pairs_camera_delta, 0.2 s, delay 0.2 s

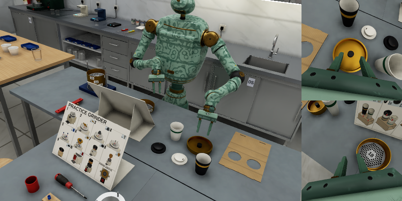R 44 -62 1656, 3 100 -5, -99 3 -15, 30. L 304 183 1349, -28 96 -6, -92 -25 31, 50. Base. Camera 939, 5 -85 -52

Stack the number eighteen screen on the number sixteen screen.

R: position x=-16 y=+38 z=+18 rotation rx=+0.1 ry=+1.1 rz=+0.7 | L: position x=-7 y=+17 z=-3 rotation rx=-0.7 ry=+0.1 rz=+0.5
